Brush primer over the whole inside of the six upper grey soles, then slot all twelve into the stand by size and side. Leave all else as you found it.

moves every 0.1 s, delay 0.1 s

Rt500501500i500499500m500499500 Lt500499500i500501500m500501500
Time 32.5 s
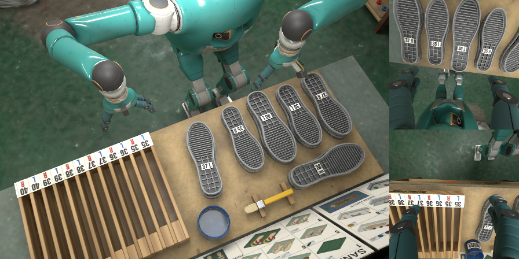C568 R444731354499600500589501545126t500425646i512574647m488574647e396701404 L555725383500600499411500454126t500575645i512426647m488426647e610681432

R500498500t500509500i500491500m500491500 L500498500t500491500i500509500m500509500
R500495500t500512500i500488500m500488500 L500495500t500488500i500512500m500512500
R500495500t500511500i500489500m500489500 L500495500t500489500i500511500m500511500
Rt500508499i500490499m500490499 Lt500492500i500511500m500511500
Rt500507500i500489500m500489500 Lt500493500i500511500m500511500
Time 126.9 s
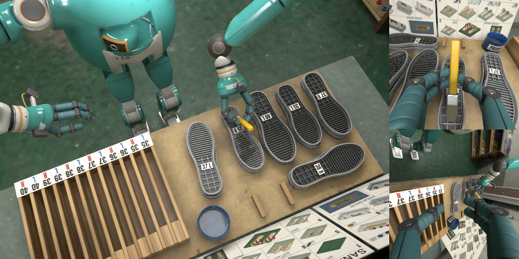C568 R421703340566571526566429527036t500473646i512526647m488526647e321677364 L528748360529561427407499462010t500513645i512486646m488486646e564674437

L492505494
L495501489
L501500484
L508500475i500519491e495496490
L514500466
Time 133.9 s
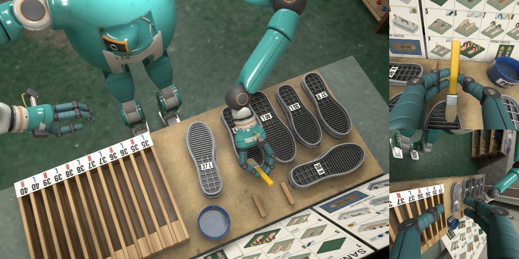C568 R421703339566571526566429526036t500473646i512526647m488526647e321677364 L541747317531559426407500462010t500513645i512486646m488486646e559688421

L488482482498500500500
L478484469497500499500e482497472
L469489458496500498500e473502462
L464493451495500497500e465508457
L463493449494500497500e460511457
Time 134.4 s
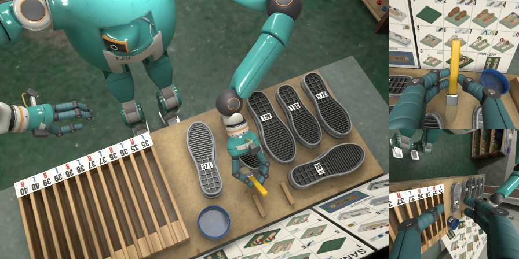C568 R421703340566571526566429526036t500473646i512526647m488526647e321677364 L533738305531556423407500462010t500513645i512486645m488486646e552685411

L464494450494500498500e456511461
L465495453494500498500
L469494458495500498500
L478498471497500499500
L487498482497500499500
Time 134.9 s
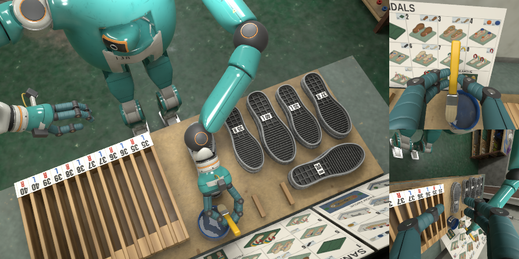C568 R421703339566571526566429526036t500473646i512526647m488526647e321677364 L513734277534547418407500462010t500513645i512486645m488486646e526692389

L496499492
hold
hold
hold
hold
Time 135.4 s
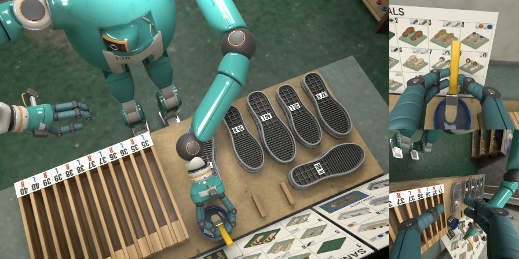C568 R421703340566571526566429526036t500473646i512526647m488526647e321677364 L511734274534544417408500462010t500513645i512486645m488486646e523693388

L500505500
L500511500
L499521500500499501500
L499528500499499501500
L499533501
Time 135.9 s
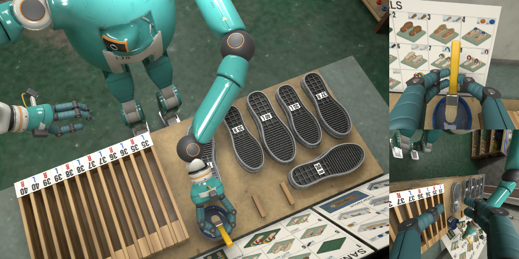C568 R421703340566571526566429526036t500473646i512526647m488526647e321677364 L511740274534545417408499461010t500513645i512486645m488486646e522698388

L500531500499499500500
L500523500
L500512500499500500500
L500494500
L499481501
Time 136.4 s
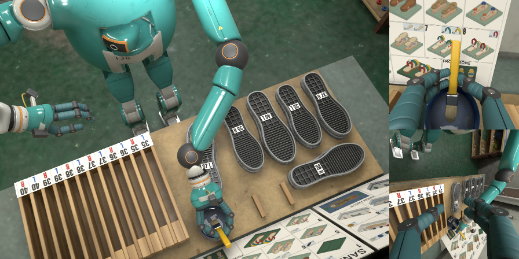C568 R421703339566571526566429526036t500473646i512526647m488526647e321677364 L511752274535544417408498461010t500513645i512486645m488486646e520704388

L500470500
L500467501
L499469507502501501500
L499476516503502501500
L498489531505505501500e531480516
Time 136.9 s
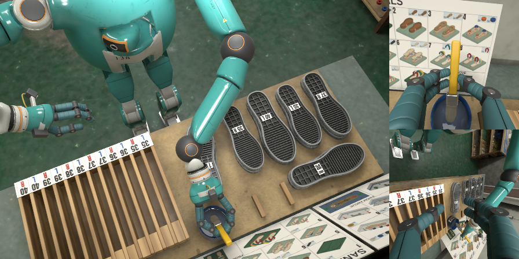C568 R421703339566571526566429526036t500473646i512526647m488526647e321677364 L510738276534544417408498461010t500513645i512486645m488486646e524695389

L496502545507507502500e538483523
L496508553508508503500e539487527
L496510552508508503500
L496510540507506502500
L497507525505504501500
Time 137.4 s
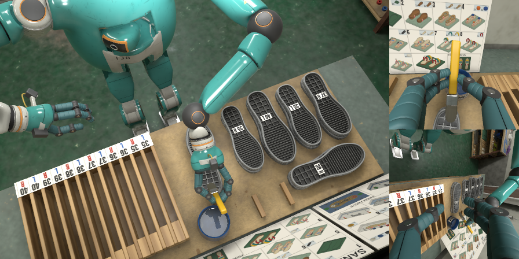C568 R421703340566571526566429526036t500473646i512526647m488526647e321677364 L508738301521556420404498473010t500513645i512486645m488486646e544687402

L499504511
L500502503
hold
hold
L497499515500501500500t500477488i500518492m500517494
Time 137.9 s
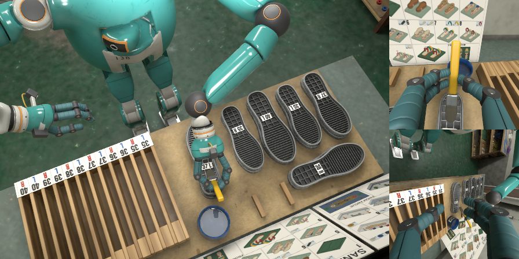C568 R421703340566571526566429526036t500473646i512526647m488526647e321677364 L507740306519558421403499476010t500513645i512486645m488486646e546687404

L494499534501502500500
L489506558e519498521
L485513574e519503522
L486516573e516509519
L489517559e510512513
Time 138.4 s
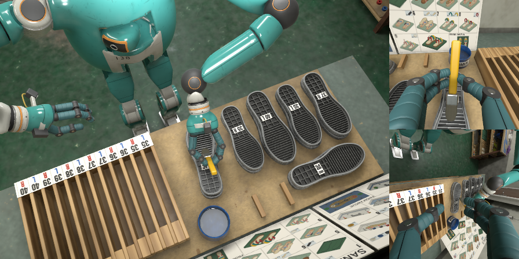C568 R421703340566571526566429526036t500473646i512526647m488526647e321677364 L502743332517559421403499478010t500513645i512486646m488486646e555688414

L493518535e504514505
L497518511e500513499
L501513490e497508495
L504505475e495501494
L506501468e494498493
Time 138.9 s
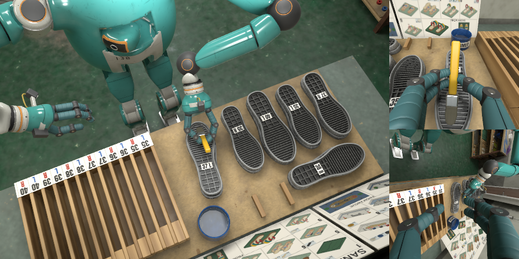C568 R421703340566571526566429526036t500473646i512526647m488526647e321677364 L500751342517559421403499477010t500513645i512486646m488486646e555692414

L505500468e493498491
L505500468e493500491
L505499468499500500500e493500491
L505499468e492500490
L505500472e492500490
